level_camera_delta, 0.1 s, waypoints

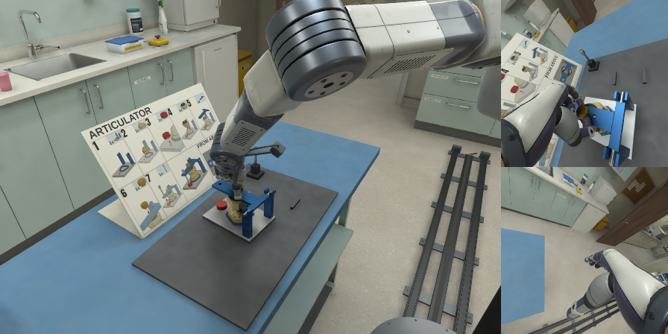R 387 93 1134, 0 100 0, -38 0 92, 96, tips 15 -12 123, 21 106 124, 4 106 125, -13 107 122, -28 104 102. L -37 531 708, 0 100 -1, 9 -1 -100, 11, tips 18 -29 106, 18 -65 107, 6 -45 62, -11 -42 56, -22 -42 51. Base. Camera 630, 0 54 84, 100 0 0

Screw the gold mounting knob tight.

R499500499 L502500504501579500489t500489495i502510495m500500500r500500500l501500500 B501500500
